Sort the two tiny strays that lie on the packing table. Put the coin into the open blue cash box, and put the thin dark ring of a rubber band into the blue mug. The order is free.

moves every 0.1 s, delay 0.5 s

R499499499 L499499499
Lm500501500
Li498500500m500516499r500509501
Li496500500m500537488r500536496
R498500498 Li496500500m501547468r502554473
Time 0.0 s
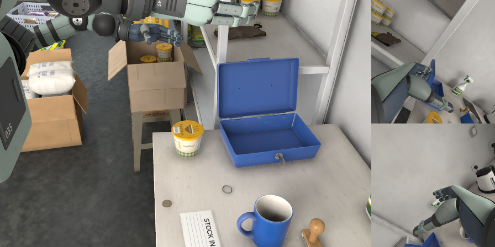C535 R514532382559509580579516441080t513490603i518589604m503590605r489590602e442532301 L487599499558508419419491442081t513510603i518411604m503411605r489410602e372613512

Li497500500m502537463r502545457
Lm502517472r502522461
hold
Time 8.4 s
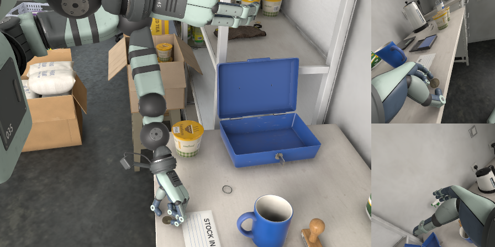C535 R514533382559509580579516441080t513490603i518589604m503590605r489590602e442532301 L491670396477593470422502563018t514482590i514440591m505463562r492466556e469575474

Lt501496500i501505500
Lt500499499i500502499
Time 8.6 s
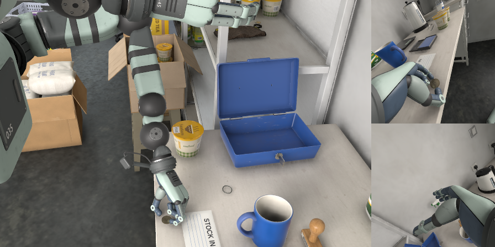C535 R514533382559509580579516441080t513490603i518589604m503590605r489590602e442532301 L491670396477593470422502563015t514481591i514443591m505463562r492466556e469575474

Lt500497498i501504497m500500497r500500497
hold
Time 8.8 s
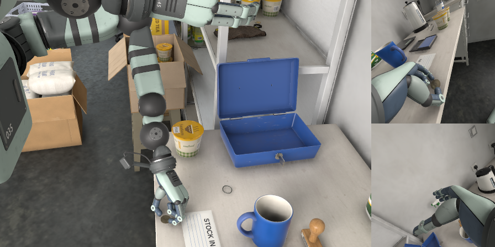C535 R514533382559509580579516441080t513490603i518589604m503590605r489590602e442532301 L491670396477593470422502563012t514480591i515446592m505463562r492466556e469575474

Lt500495498i501506498
Lm500500497r500500498
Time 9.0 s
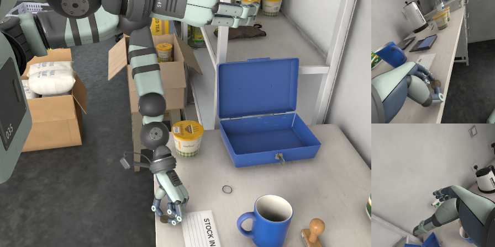C535 R514533382559509580579516441080t513490603i518589604m503590605r489590602e442532301 L491670396477593470422502563011t514479591i515447592m505463562r492466556e469575474

L500498501r500500498
L500496502499498500500m500500497r500500498
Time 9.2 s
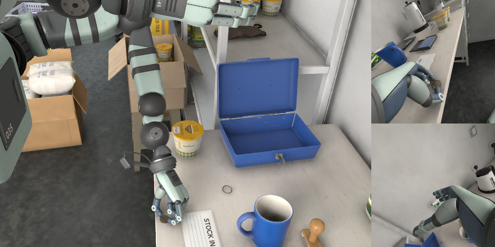C535 R514533382559509580579516441080t513490603i518589604m503590605r489590602e442532301 L491670396477593470422502563011t514479591i515447592m505463562r492466556e469575474

L502493503498497501500
L505491505498496501500m500500497r500500498
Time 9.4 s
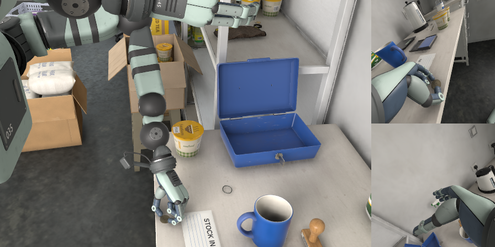C535 R514533382559509580579516441080t513490603i518589604m503590605r489590602e442532301 L491670396477593470422502563010t514478591i515446592m505463560r492466553e469575474

L508488509496495502500
L512485512494493503500
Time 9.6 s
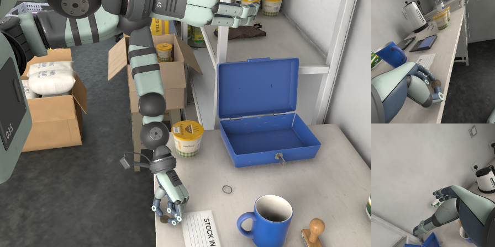C535 R514533382559509580579516441080t513490603i518589604m503590605r489590602e442532301 L491670396477593470422502563010t514478591i515447593m505463558r492466552e469575474

L518483517493491504500i501507497m500499499r500499499
L523480521492490504500
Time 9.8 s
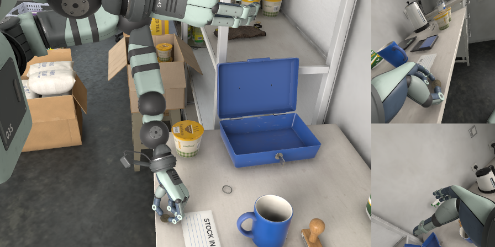C535 R514533382559509580579516441080t513490603i518589604m503590605r489590602e442532301 L491669397478592468421502561010t514478591i515447593m505463557r492466551e469575475

L528478526491488505500
L531479530490487505500
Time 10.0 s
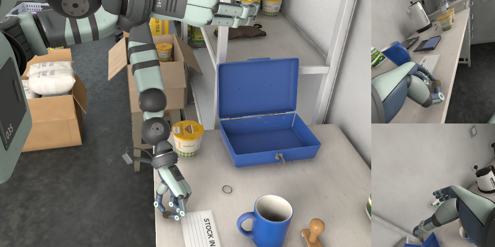C535 R514533382559509580579516441080t513490603i518589604m503590605r489590602e442532301 L493667398478591466419502559010t514478591i515447593m505463555r492466550e468574476

L534480532491486505500
L535481533492486505500
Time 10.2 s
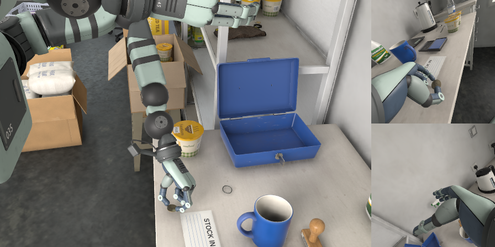C535 R514533382559509580579516441080t513490603i518589604m503590605r489590602e442532301 L496663401477589460416503554010t514478591i515447593m505463554r492466549e467573480

L535484533494486504500
L534487533496486503500
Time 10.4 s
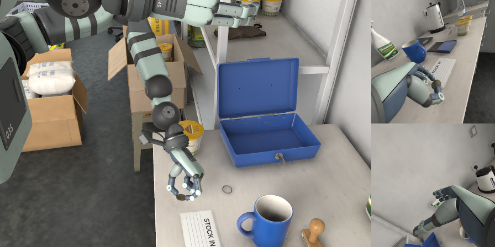C535 R514533382559509580579516441080t513490603i518589604m503590605r489590602e442532301 L502659406478585452411503546011t514478591i514447593m505462554r492465549e464572485

L534489534498485502500
L535492535500485502500e499503502
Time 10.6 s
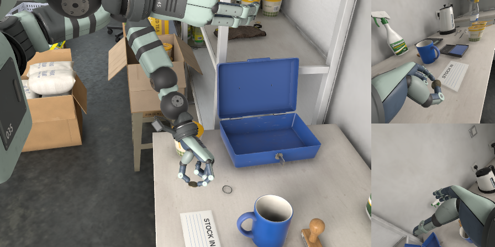C535 R514533382559509580579516441080t513490603i518589604m503590605r489590602e442532301 L510654412480580444407502537011t514478591i514447593m505462554r492465549e461572490

L534496535503484502500e501503499
L533500535505484501500
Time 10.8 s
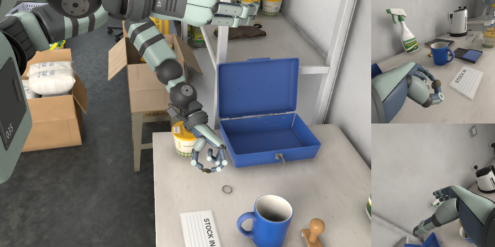C535 R514533382559509580579516441080t513490603i518589604m503590605r489590602e442532301 L518650420483576438403500526011t514478591i514447593m505462554r492465549e459571493

L530502533507485500500
L526505529509486500500
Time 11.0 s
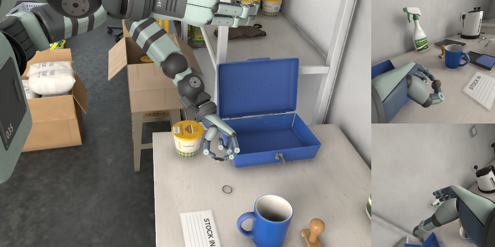C535 R514533382559509580579516441080t513490603i518589604m503590605r489590602e442532301 L526647427489574434401499516011t514478591i514447593m505462554r492465549e458572495

L521507524508488500500
L515507519507490500500
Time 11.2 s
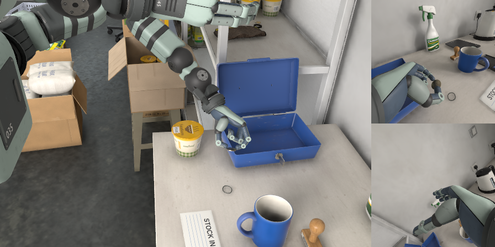C535 R514533382559509580579516441080t513490603i518589604m503590605r489590602e442532301 L534646435495575434400497504011t514478591i514447593m505462554r492465549e457572496

L510506514505493500500
L507505510502495500500
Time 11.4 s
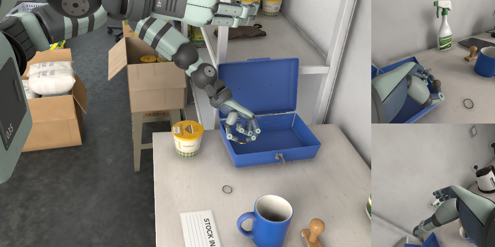C535 R514533382559509580579516441080t513490603i518589604m503590605r489590602e442532301 L542646443502577437400496492011t514478591i514447593m505462554r492465549e458572495

L504503506501496500500
hold
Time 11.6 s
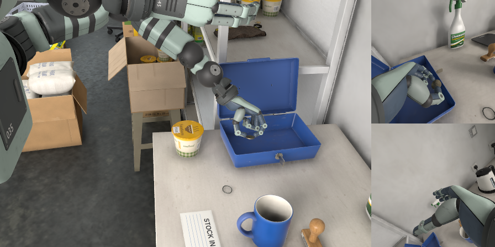C535 R514533382559509580579516441080t513490603i518589604m503590605r489590602e442532301 L548648449508581442402497481011t514478591i514447593m505462554r492465549e459572493

L499499500
hold
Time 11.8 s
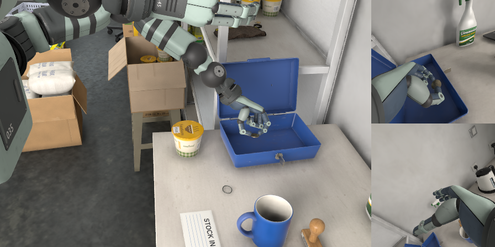C535 R514533382559509580579516441080t513490603i518589604m503590605r489590602e442532301 L551650453512584447403498475011t514478591i514447593m505462554r492465549e461573491

hold
L499506500
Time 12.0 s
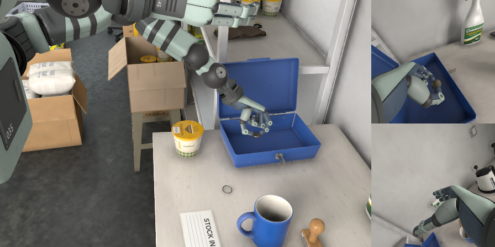C535 R514533382559509580579516441080t513490603i518589604m503590605r489590602e442532301 L552651455514584448404498471011t514478591i514447593m505462554r492465549e462574490

L499517500
L499523499
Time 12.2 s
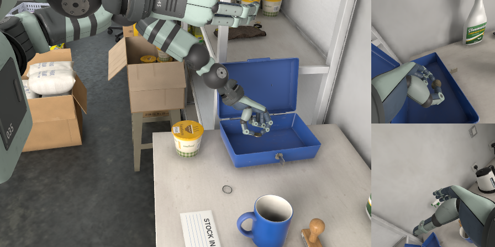C535 R514533382559509580579516441080t513490603i518589604m503590605r489590602e442532301 L553651455514585449405498470011t514478591i514447593m505462554r492465549e462574489

L500524500
L499521500
L498516500
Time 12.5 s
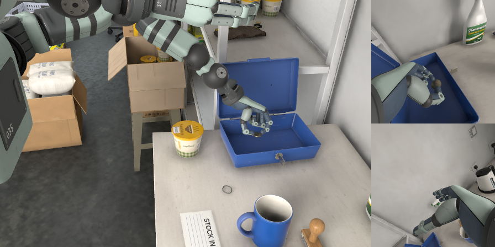C535 R514533382559509580579516441080t513490603i518589604m503590605r489590602e442532301 L553651456514585449405498470011t514478591i514447593m505462554r492465549e462574489

L498509500500500500500
hold
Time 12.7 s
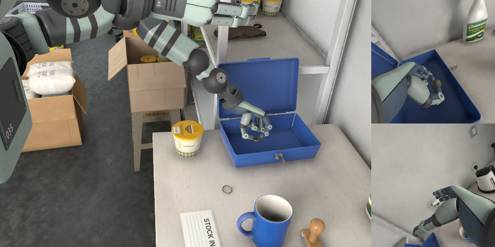C535 R514533382559509580579516441080t513490603i518589604m503590605r489590602e442532301 L553656455514585449405498470011t514478591i514447593m505462554r492465549e463576489

hold
hold
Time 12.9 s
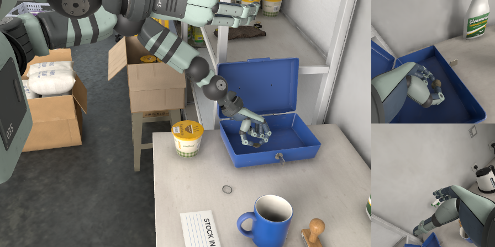C535 R514533382559509580579516441080t513490603i518589604m503590605r489590602e442532301 L553662455514585448405498470011t514478591i514447593m505462554r492465549e464580487

hold
hold
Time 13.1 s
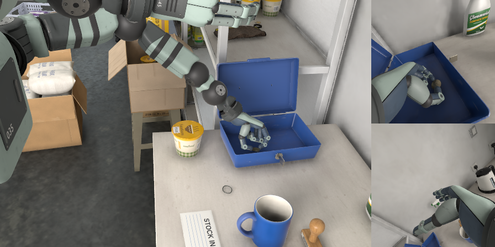C535 R514533382559509580579516441080t513490603i518589604m503590605r489590602e442532301 L553665455514585448405498470011t514478591i514447593m505462554r492465549e464583487

L499498499
hold
Lt499496498i502507496r500499499
L499499500
hold
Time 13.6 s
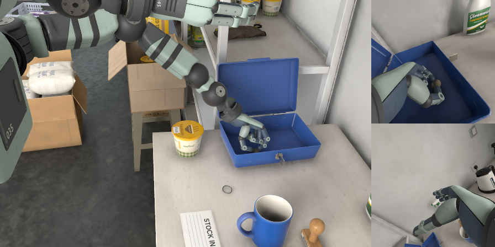C535 R514533382559509580579516441080t513490603i518589604m503590605r489590602e442532301 L553665455514585448405498470011t514478591i514447593m505462554r492465549e464584486

L499500500t499497499i500505498
L499501500t500499500i500501500
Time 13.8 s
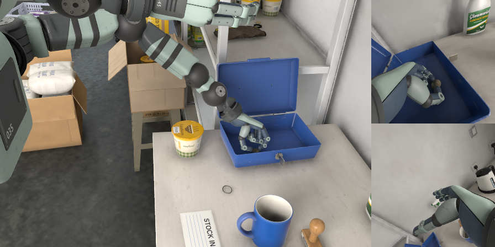C535 R514533382559509580579516441080t513490603i518589604m503590605r489590602e442532301 L553665455514585448405498470011t514478591i514447593m505462554r492465549e464584486

L499502500t501500500i499499501
Lt501501499i500499500
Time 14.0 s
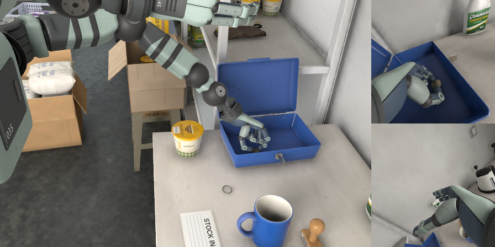C535 R514533382559509580579516441080t513490603i518589604m503590605r489590602e442532301 L553665455514585448405498470011t514478591i515447593m505462554r492464548e464584486

Li500498500
Lt499504499i499495499m500501503r500501503
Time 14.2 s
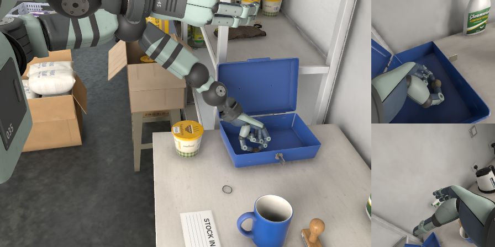C535 R514533382559509580579516441080t513490603i518589604m503590605r489590602e442532301 L553665455514585448405498470011t514478592i516447592m505462554r492464548e464584486

Li499495499m500501506r500502505
Lt499501500m500501506r500502506
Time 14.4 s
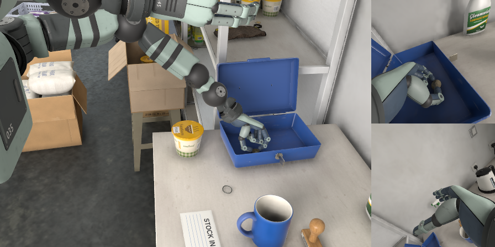C535 R514533382559509580579516441080t513490603i518589604m503590605r489590602e442532301 L553665455514585448405498470011t514478592i515447593m505462554r492464548e464584486

L498497500t500497500i500504500m500500506r500501505
L498492499t501495500
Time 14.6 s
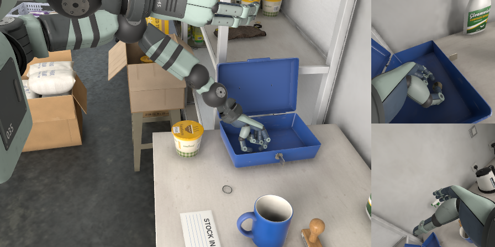C535 R514533382559509580579516441080t513490603i518589604m503590605r489590602e442532301 L553666455514585448405498470012t514478591i515446593m505462554r492464548e464584486

L498486499t501495500
L497479497499501499500t500500499i500501499
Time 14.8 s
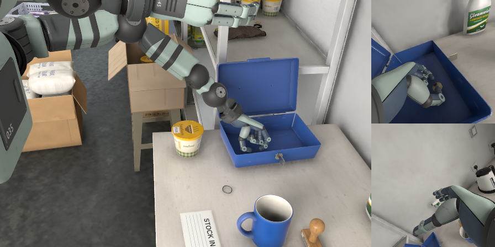C535 R514533382559509580579516441080t513490603i518589604m503590605r489590602e442532301 L553666455514585448405498470014t514480591i514443592m505463555r492465549e464584486

L495473492498501498500t500498499i500503498m500500499r500500499
L492469484498500497500t500501500i500500499m499500500r500500501
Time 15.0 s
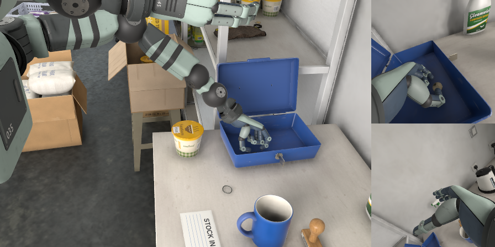C535 R514533382559509580579516441080t513490603i518589604m503590605r489590602e442532301 L553666455514585448405498470016t514481591i514441592m505464560r492466553e464584486

L488469476497501496500t501498500
L485476468496501495500t500499500i500501500m500501500r500500501e494490507
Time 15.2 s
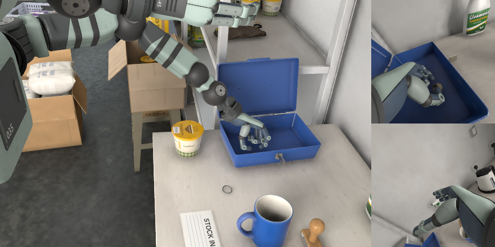C535 R514533382559509580579516441080t513490603i518589604m503590605r489590602e442532301 L553664455514585448405498470011t514478591i514445592m505463562r492466555e464583486

L482484461495501494500t500499500i500500501m500500501e497497504
L478495459496501495500i500501500m501500500
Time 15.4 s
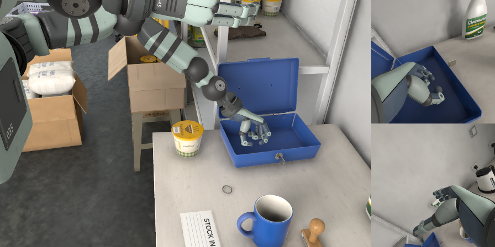C535 R514533382559509580579516441080t513490603i518589604m503590605r489590602e442532301 L552659454514584448404498471010t514477590i515446592m505463562r492466555e464580488

L477503460499501497500t500499500i500499500
L474513462501501498500
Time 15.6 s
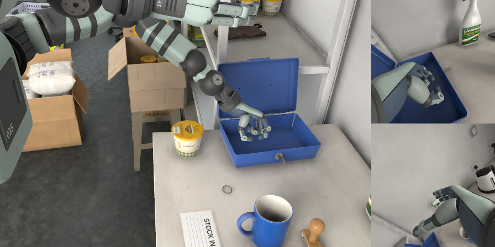C535 R514533382559509580579516441080t513490603i518589604m503590605r489590602e442532301 L551652450517583446404500471009t514477590i515447591m505463562r492466555e462575489

L473521468502500500500
L473526477503500501500
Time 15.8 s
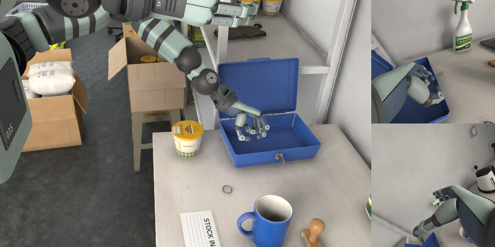C535 R514533382559509580579516441080t513490603i518589604m503590605r489590602e442532301 L547647442520580443404503472008t515476590i515447591m505464562r492466556e461572491

L475527486504500501500
L479525492
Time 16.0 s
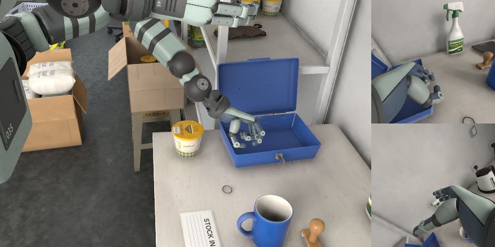C535 R514533382559509580579516441080t513490603i518589604m503590605r489590602e442532301 L542647433522578441404506472008t514476590i515447591m505464562r492466556e460572491

L483521495501500501500
L488515498
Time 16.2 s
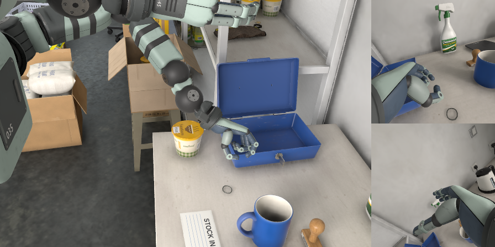C535 R514533382559509580579516441080t513490603i518589604m503590605r489590602e442532301 L537650425522578442404507473007t514475590i515446591m506464562r492466556e462572489

L491510499
L495505499
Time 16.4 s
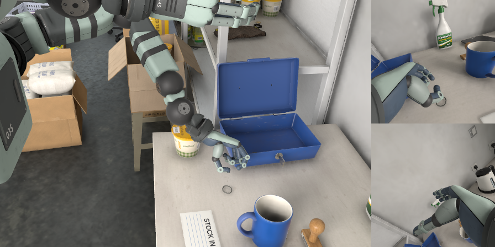C535 R514533382559509580579516441080t513490603i518589604m503590605r489590602e442532301 L531656421522580444404507473007t515475590i515446591m506464562r492466556e464574486

hold
hold
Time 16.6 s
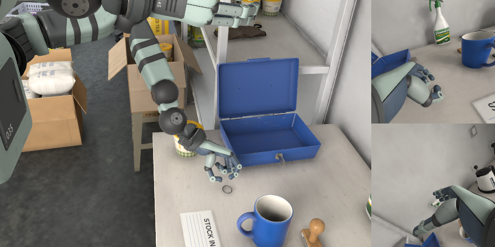C535 R514533382559509580579516441080t513490603i518589604m503590605r489590602e442532301 L527662419521581446404507473007t515475590i515446591m506464562r492466556e465577485

hold
L500500501
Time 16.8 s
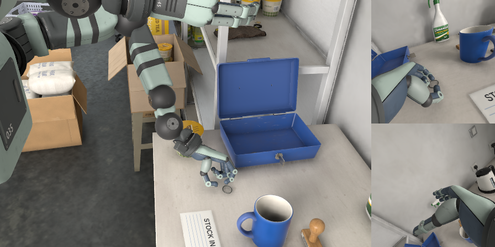C535 R514533382559509580579516441080t513490603i518589604m503590605r489590602e442532301 L525665419521581446404507473007t515475590i515446591m506464562r492466556e465579484

L501502501
L502504502
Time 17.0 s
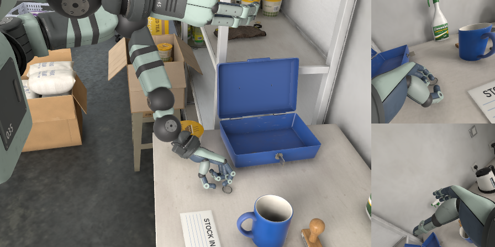C535 R514533382559509580579516441080t513490603i518589604m503590605r489590602e442532301 L524666419521581446404507473007t515475590i515446591m506464562r492466556e465580484

L503504502
L503503501
L502503501
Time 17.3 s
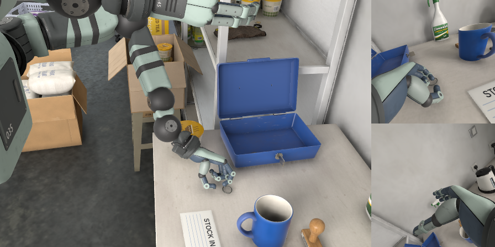C535 R514533382559509580579516441080t513490603i518589604m503590605r489590602e442532301 L524666419521581446404507473007t515475590i515446591m506464562r492466556e465580484

L500504501
L499505500
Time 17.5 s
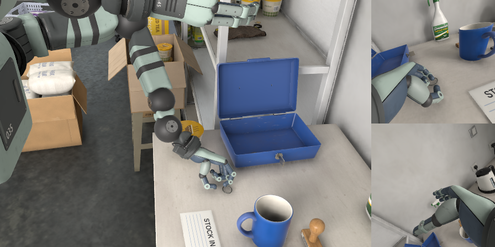C535 R514533382559509580579516441080t513490603i518589604m503590605r489590602e442532301 L525667419521581446404506473007t515475590i515446591m506464562r492466556e466581484

L499505500
L499505501
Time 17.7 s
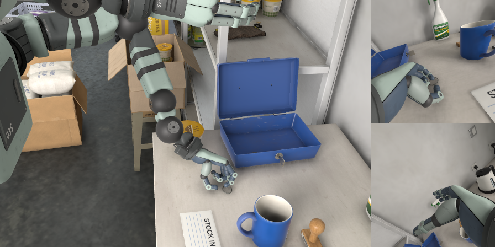C535 R514533382559509580579516441080t513490603i518589604m503590605r489590602e442532301 L526668419521581446404506473007t515475590i515446591m506464562r492466556e466581483

L499499500
hold
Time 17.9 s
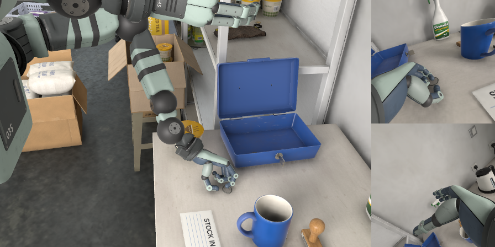C535 R514533382559509580579516441080t513490603i518589604m503590605r489590602e442532301 L526669419521581446404507473007t515475590i515446591m506464562r492466556e466582483

L500499500t499501501
hold
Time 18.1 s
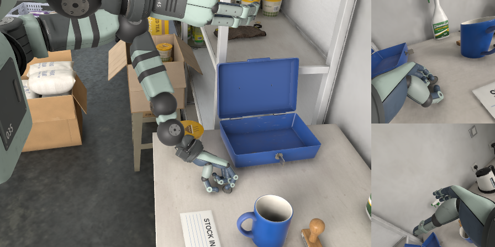C535 R514533382559509580579516441080t513490603i518589604m503590605r489590602e442532301 L526670419521581446404507473007t515475590i515446591m506464562r492466556e466583483

hold
hold
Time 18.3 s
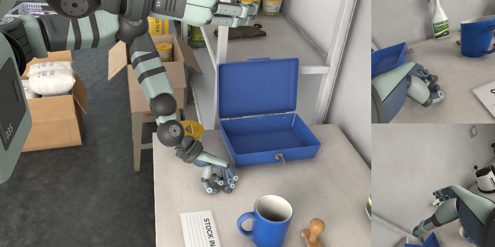C535 R514532382559509580579516441080t513490603i518589604m503590605r489590602e442532301 L526670419521581446404507473007t515474590i515446591m506464562r492466556e466583483

hold
L499500502t500496500i500504500
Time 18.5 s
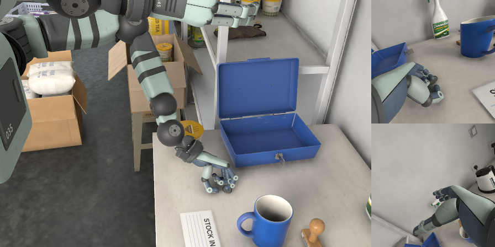C535 R514533382559509580579516441080t513490603i518589604m503590605r489590602e442532301 L526670419521581446404506473007t515474590i515446591m506464562r492466556e466583482

hold
L498500502i501504500
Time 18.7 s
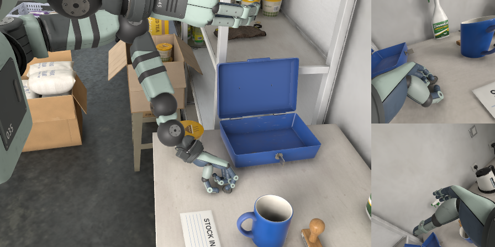C535 R514533382559509580579516441080t513490603i518589604m503590605r489590602e442532301 L526670419521581446404506473007t515475590i515446591m506464562r492466556e466583482

Li501504500
L499500501t499499500i500504500
Lt499498500i500504500
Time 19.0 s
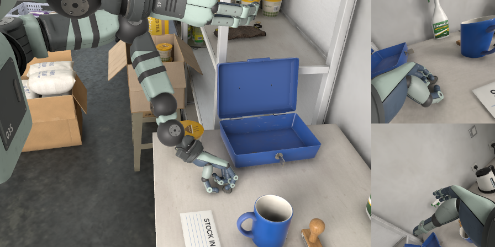C535 R514533382559509580579516441080t513490603i518589604m503590605r489590602e442532301 L526670419521581446404506473007t515475590i515446591m506464562r492466556e466583482

Lt499497500i500504500
Lt500497500i501504500
